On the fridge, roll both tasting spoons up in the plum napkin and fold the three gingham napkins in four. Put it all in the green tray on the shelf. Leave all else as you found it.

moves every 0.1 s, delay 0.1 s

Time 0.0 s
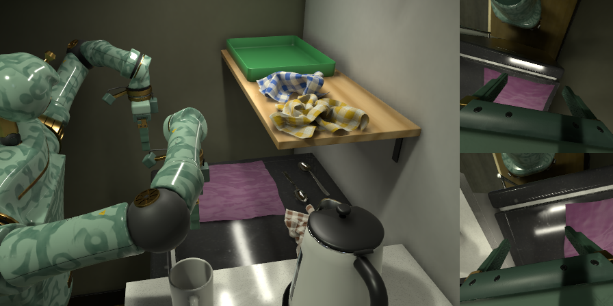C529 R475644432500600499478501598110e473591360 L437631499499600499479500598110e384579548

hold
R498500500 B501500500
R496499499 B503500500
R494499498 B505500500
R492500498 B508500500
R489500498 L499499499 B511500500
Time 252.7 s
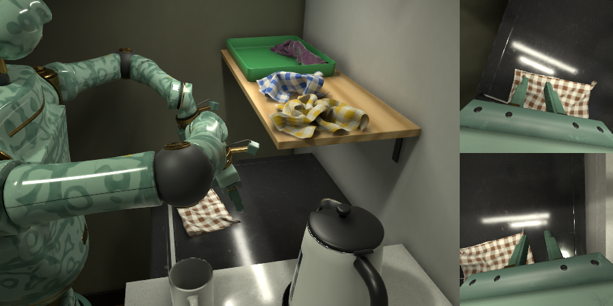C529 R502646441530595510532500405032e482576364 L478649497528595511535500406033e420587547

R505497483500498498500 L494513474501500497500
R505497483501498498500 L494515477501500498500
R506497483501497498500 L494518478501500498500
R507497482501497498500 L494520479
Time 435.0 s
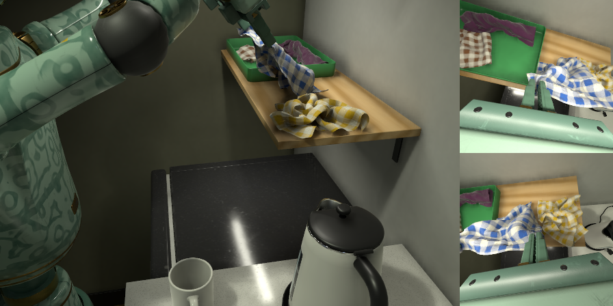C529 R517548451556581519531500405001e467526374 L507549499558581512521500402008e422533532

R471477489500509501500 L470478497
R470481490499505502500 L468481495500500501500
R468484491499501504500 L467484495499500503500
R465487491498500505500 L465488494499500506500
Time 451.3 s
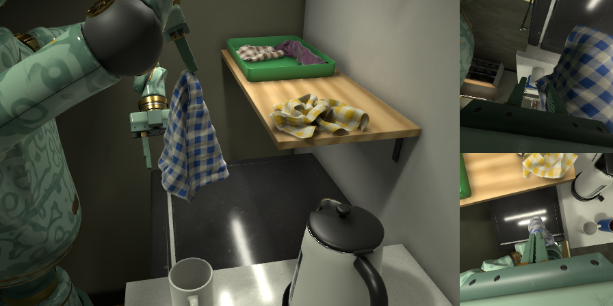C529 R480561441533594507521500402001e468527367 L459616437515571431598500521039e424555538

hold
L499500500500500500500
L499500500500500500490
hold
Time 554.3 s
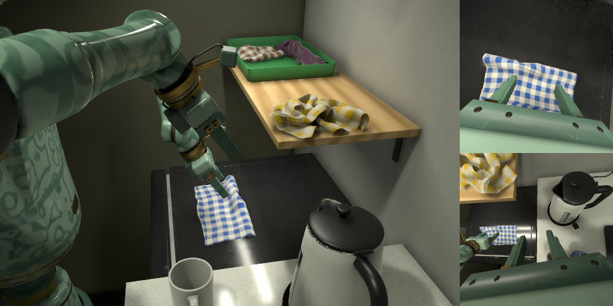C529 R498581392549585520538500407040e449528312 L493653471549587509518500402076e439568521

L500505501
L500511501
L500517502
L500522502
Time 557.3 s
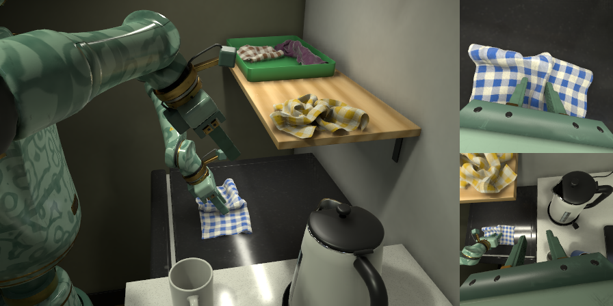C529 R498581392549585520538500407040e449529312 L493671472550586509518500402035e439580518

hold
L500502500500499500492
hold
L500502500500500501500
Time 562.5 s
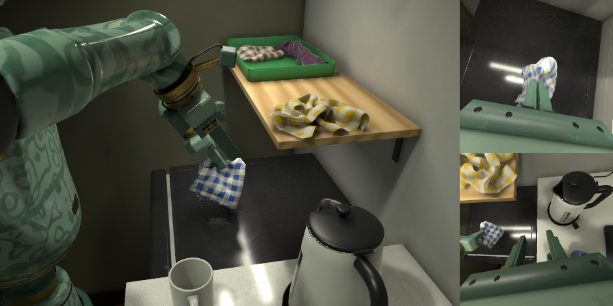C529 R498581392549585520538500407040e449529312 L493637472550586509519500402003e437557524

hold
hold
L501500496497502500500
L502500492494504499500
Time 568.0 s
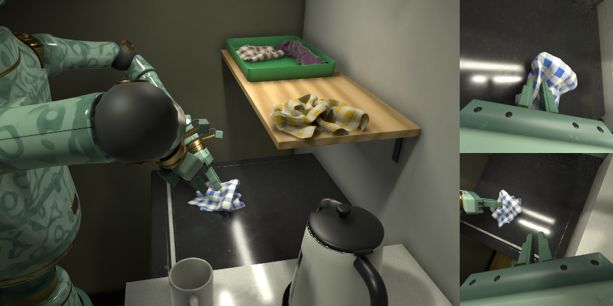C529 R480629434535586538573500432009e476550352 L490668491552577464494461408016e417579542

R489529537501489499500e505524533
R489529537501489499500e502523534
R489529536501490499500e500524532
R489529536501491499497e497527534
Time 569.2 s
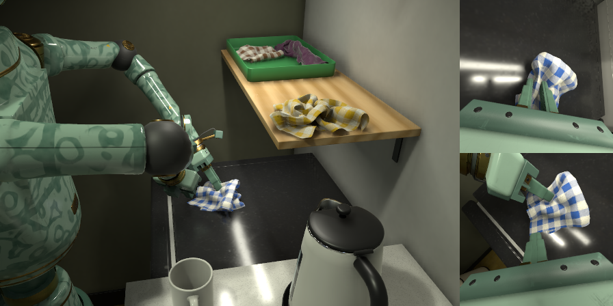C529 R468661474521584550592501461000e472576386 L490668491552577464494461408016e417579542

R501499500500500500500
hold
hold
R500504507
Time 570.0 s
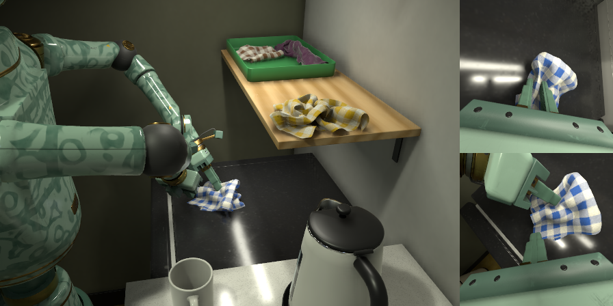C529 R469665479521584550592500461000e469581391 L490668491552577464494461408016e417578542

R500517502
R500512500
hold
R501501496
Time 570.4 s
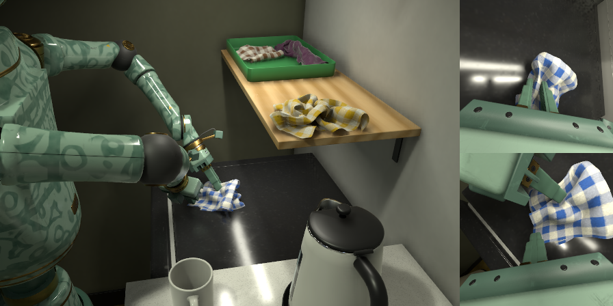C529 R469670480521584551592500461000e467585392 L490668491552577464494461408016e417578542

R503501493
R506501490
R507501489e504496494
R507501490
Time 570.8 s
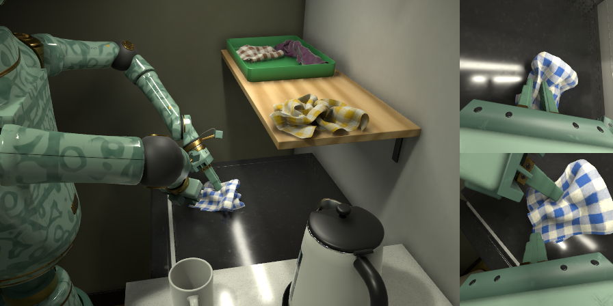C529 R470670478521584551592500461000e469584389 L490668491552577464494461408016e417578542

R506501491
R505501492
R505501493
R504501494
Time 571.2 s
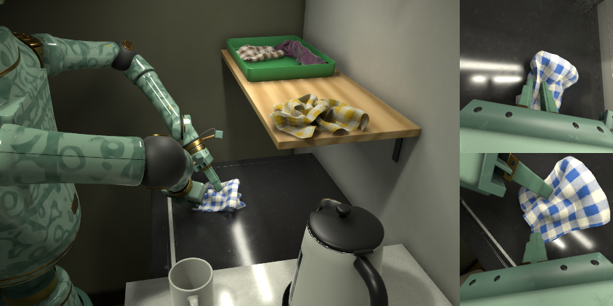C529 R473670475521584551592500461000e470583387 L490668491552577464494461408016e417578542

R504501496
hold
hold
R501501498
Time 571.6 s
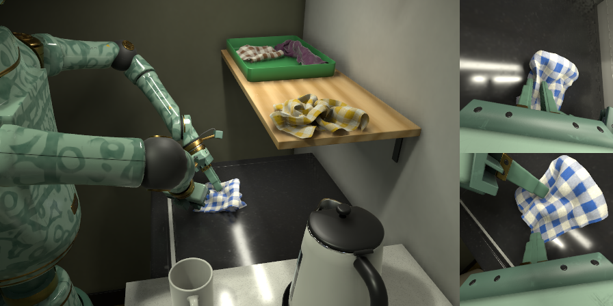C529 R474670473521584551592500462000e470583386 L489668491552577464494461408016e417578542

hold
hold
R503501496
R506499494
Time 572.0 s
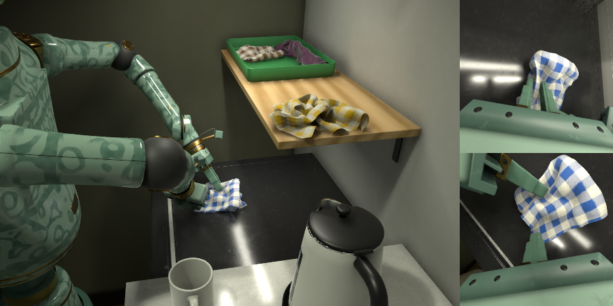C529 R474670473521584551592500461000e470583386 L489668491552577464494461408016e417578542

R505490493
R502480492
R500470485499504500500
R499465477499507500500e511471481
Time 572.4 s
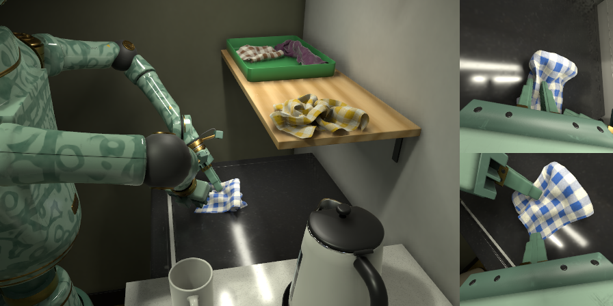C529 R475663469522584550591500460000e473577381 L490668491552577464494461408016e417578542

R501464470499510501500e511468475
R504465466499512501510e509470471
R506467465499511501507e506472471
R507467465499510500500
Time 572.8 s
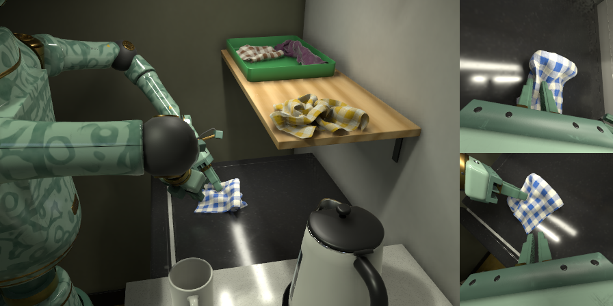C529 R477649455528585545584500446004e477565370 L490668491552577464494461408016e417578542

R508468465499510500506
R509468465499510501510
R509469465499509501500
R510469465499509501505e495472469
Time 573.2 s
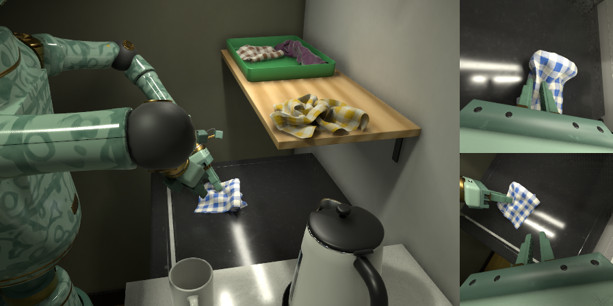C529 R480636441533585540576500435014e476555356 L490668491552577464494461408016e417579542

R509468465500510500500
R509467466500510500505
R509466468500509500500
R509465469499509501505
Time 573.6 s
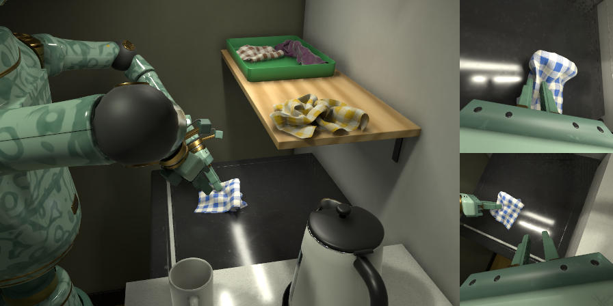C529 R484622427538585535567500426024e472544342 L490668491552577464494461408016e417579542

R509464470499510501500e484474472
R509462471500510500505
R509462472500510499500
R510462472500510500505
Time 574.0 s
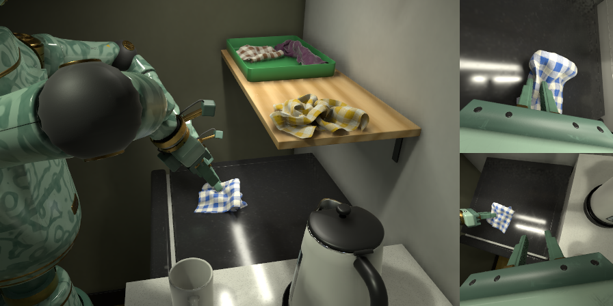C529 R487607415543585529556500417034e465535330 L490668491552577464494461408016e417579542

R511461474500509500500
R511460475500508499500
R512460477500508499500e479483480
R513460479501508498500
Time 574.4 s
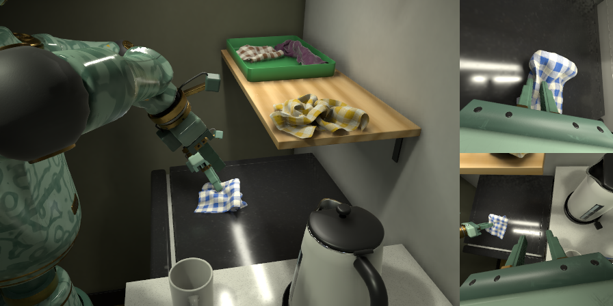C529 R492591404547585524546500411039e457529321 L490668491552577464494461408016e417579542

R514463482501507498500
R513469485501505498500
R511476489500503499500
R508483493500502499500
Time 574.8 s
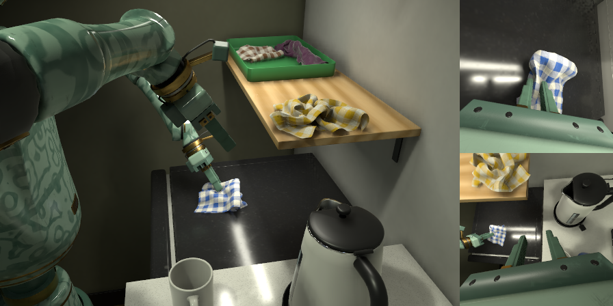C529 R498578398551583522539500408039e451526316 L490668491552577464494461408016e417579542

R504490497
hold
hold
hold
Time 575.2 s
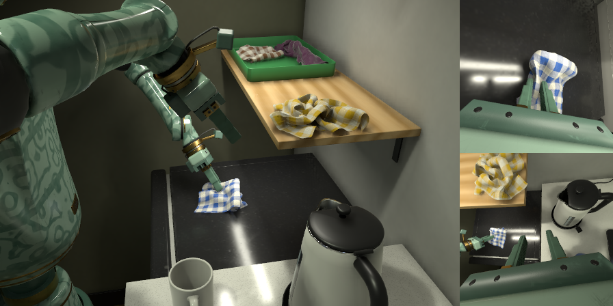C529 R499575397551583521538500408039e450526316 L490668491552577464494461408016e417579542

hold
L500500501500500500493
L500501503500500500492
L500502504
L500502503500500499495
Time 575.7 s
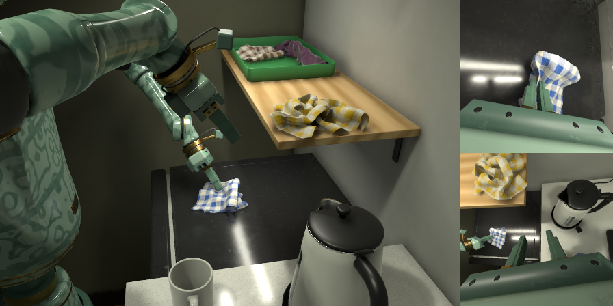C529 R499576397551583521538500408039e450526316 L490669492552577464494461408006e417578542

L499501502
L499501501500500500500
hold
hold
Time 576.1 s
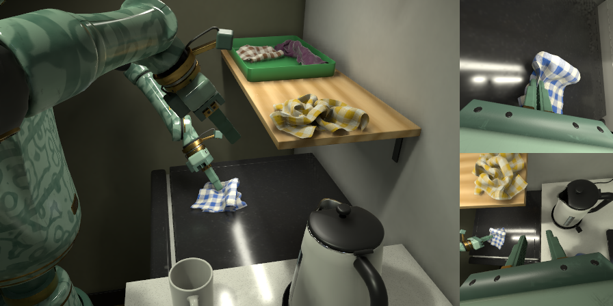C529 R499576397551583521538500408039e450526316 L490669492552577464494461408003e417579543

hold
L499489500
L499477499501499500500
L498464498502499501500
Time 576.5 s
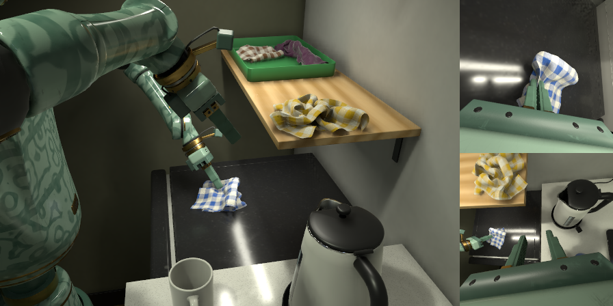C529 R499576397551583521538500408039e450526316 L490665492553577464494461408003e415576544

L497456496502499501500
L495452493503498500500
L494451492505497499500
L494452492506497499500
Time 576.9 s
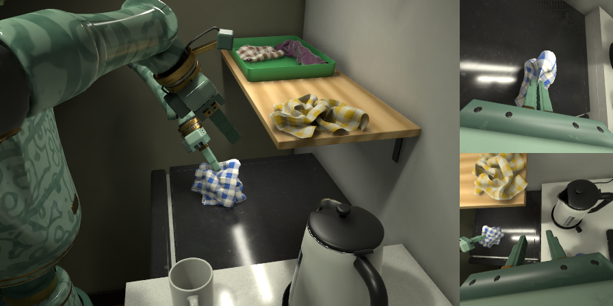C529 R499576397551583521538500408039e450526316 L488646490554579470497466406003e412565547

L494452493505497499500
L495451495505496499500
L495451497505496498500
L496450498505496498500
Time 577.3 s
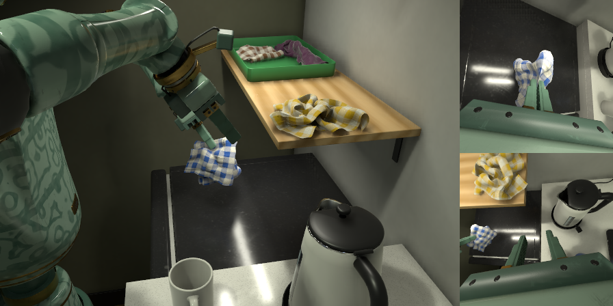C529 R499576397551583521538500408039e450526316 L486626488557579479501473404003e409556549

L496450499505496498500e495469497
L497451499505496498500e496471496
L498450500505496498500e495471495
L500449501504497498500
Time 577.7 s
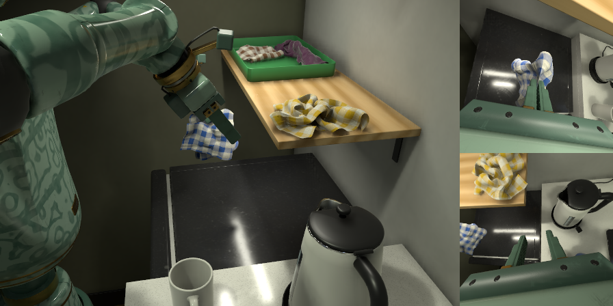C529 R499575397551583521538500408039e450526316 L485605488561579487506480402003e406544548

L500450502504497498500
L500451503504497498500
L500449504504498497500
L500450505503498497500
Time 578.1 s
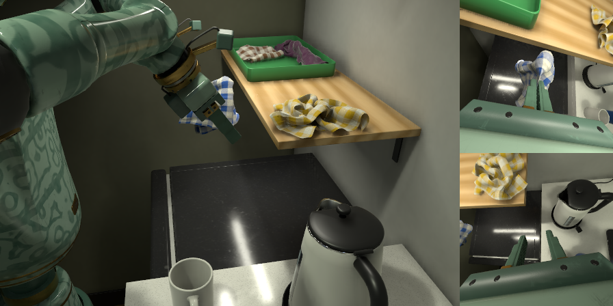C529 R499576397551583521538500408039e450526316 L485584489564577494509485402003e402534546

L501451506502498497500
L504450507502499497500
L506449508501500497500e492481493
L511448509501500497500
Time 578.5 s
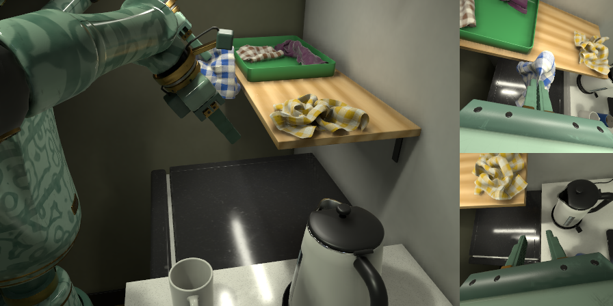C529 R499576397551583521538500408039e450526316 L487564492567574497510487401003e398527544

L516449511501500497500
L521458512
R500500500 L525467513500500498500
L532477514499500499500
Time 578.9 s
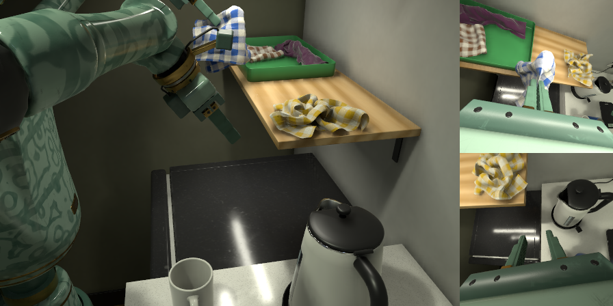C529 R499576397551583521538500408039e450525316 L495546497569573497509487401003e401522540

L538484515498500500500
L544489516497501502500e530499482
L548493516497501502500
L548499515496501503500
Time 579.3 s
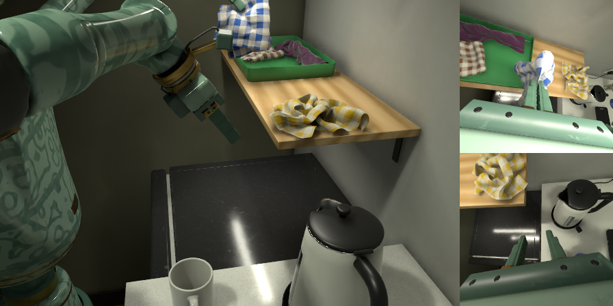C529 R499576397552583521538500408039e450526316 L513541503566575493508483402003e413522533

L545505513496501503500
L539511512496501504500
L534514510496501504500
L525514507497500503500
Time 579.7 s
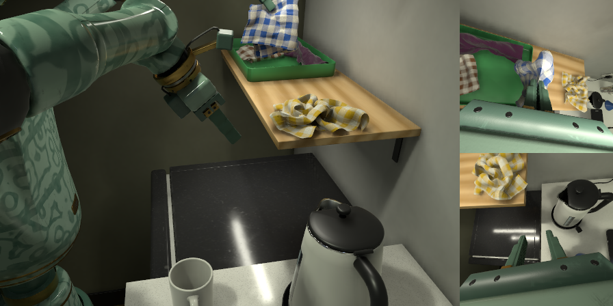C529 R499576397552583521538500408039e450526316 L530544508561578487507478403003e429527521

L517512504498500502500
L508506503499500501500
L503502501
hold
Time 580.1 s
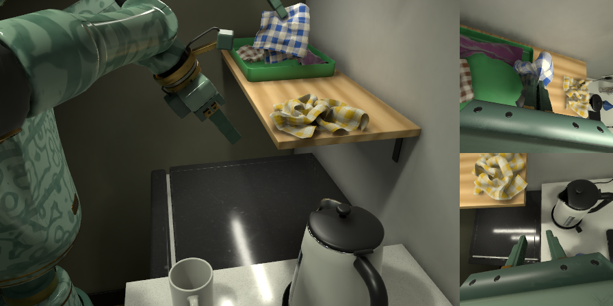C529 R499576397551583521538500408039e450526316 L534548509559579485507476403003e434530515

hold
hold
hold
hold
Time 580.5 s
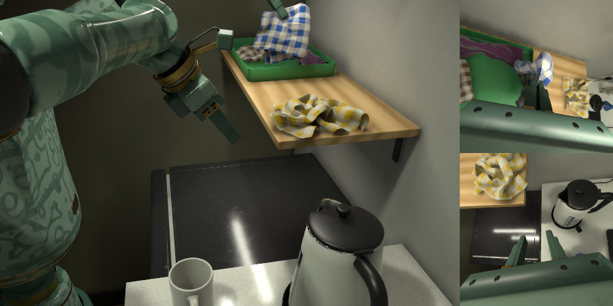C529 R499576397551583521538500408039e450526316 L535548509559579485508476403003e434530515

hold
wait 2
L500506501498500500500
L502513502497501499500
L503519506496502499500
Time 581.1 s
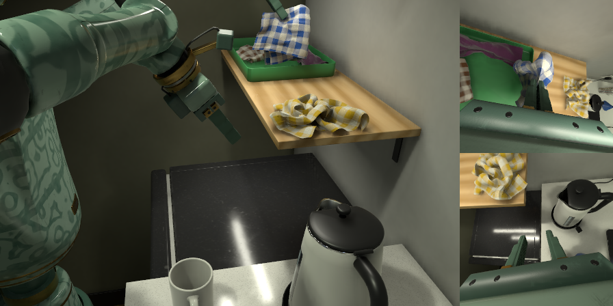C529 R499576397551583521538500408039e450526316 L535550509560579483507474404003e434532517

L503521510495503499500e498513511
L501520513495503499500e497513512
L499517517496502498500e497514514
L496515520497502499500e496516513
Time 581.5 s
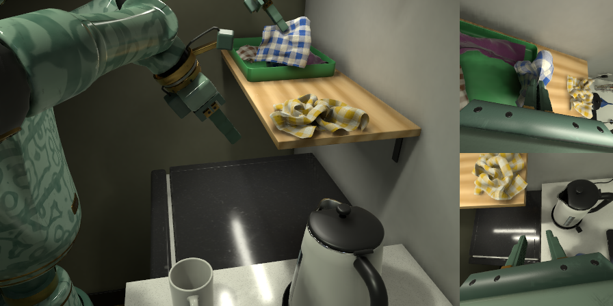C529 R499576397551583521538500408039e450525316 L536559515560576476503468405003e434537522

L495515523497502499500
L496514524
L496516523498501500500
L495517521
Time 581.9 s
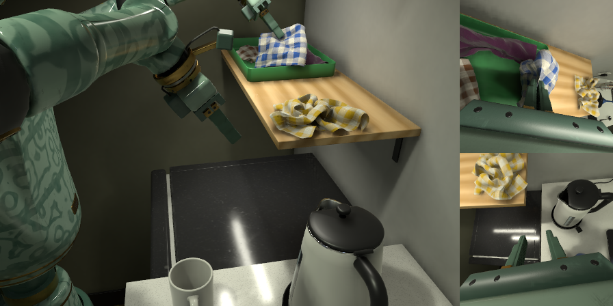C529 R499576397551583521538500408039e450525316 L534565524560575472500464407003e433543526

L495518520
L496518519
L496519519
L496520518
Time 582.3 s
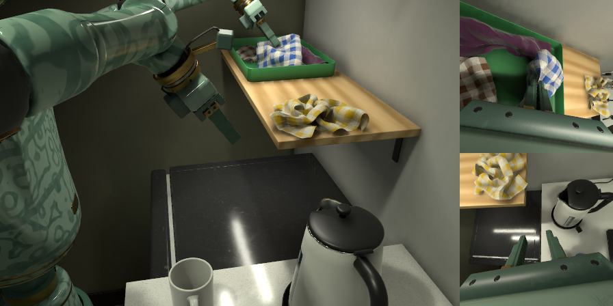C529 R499576397551583521538500408039e450525316 L533573532560575471500464407003e432547529

L496521516
L497520514e499515504
L497518512e501516503
L498513509e501510501
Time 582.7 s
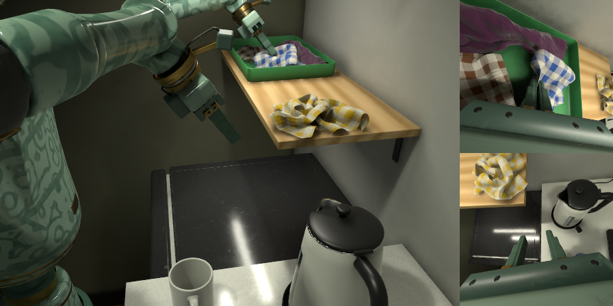C529 R499576397551583521538500408039e450525316 L531581539560575471500464407003e432553530

L498509506
L499504503
L499502501500500500500
hold
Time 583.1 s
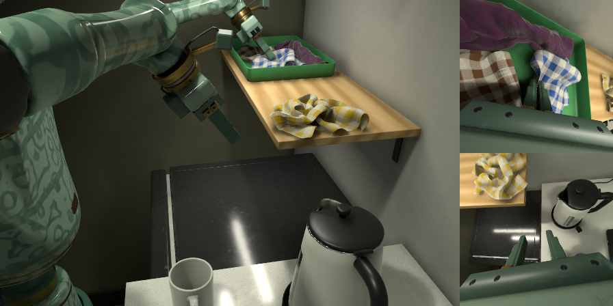C529 R498576397551583521538500408039e450525316 L531583540560574471500464407003e431555531

hold
L500502500
L500502499500500500519
L500500496
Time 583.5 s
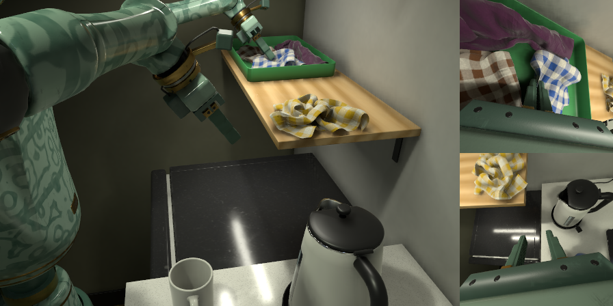C529 R499576397551583521538500408039e450525316 L531584540560574471500463407022e431555531

L500496493
L499495494
hold
hold
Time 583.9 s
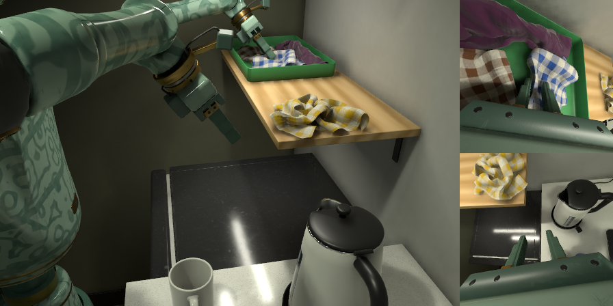C529 R499576397551583521538500408039e450525316 L531583538560574471500464407022e430555532

L500500500
L499499500
L493493503
L487485507500500500503
L482477508
L481472506501500500500
